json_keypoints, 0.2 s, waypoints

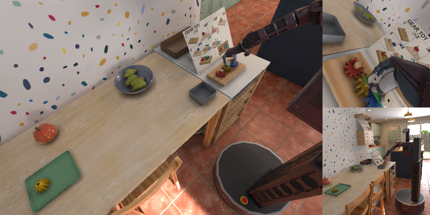R 559 -160 98, 0 0 -100, 89 46 -1, 21, tips 13 22 104, 20 56 106, 5 56 105, -8 34 51, -18 34 46. Base. Camera 54 605 809, 54 -25 -81, -55 -83 -11
{"arm": {"points": [559.2, -159.3, 218.1, 540.2, -169.1, 98.3, 577.1, -150.1, 98.0], "thumb": [13.3, 22.3, 104.4], "index": [19.8, 56.4, 105.7], "middle": [4.6, 56.3, 105.2], "ring": [-8.1, 34.4, 50.7], "little": [-18.1, 34.0, 45.7]}, "base": [0.0, 0.0, 0.000]}

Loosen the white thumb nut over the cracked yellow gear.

{"arm": {"points": [559.8, -160.9, 218.4, 549.3, -168.6, 98.4, 570.2, -152.1, 98.5], "thumb": [12.6, 25.6, 103.6], "index": [19.4, 53.7, 105.2], "middle": [4.8, 54.9, 104.9], "ring": [-8.2, 34.3, 51.6], "little": [-17.9, 34.1, 46.7]}, "base": [-0.2, -0.1, 0.000]}
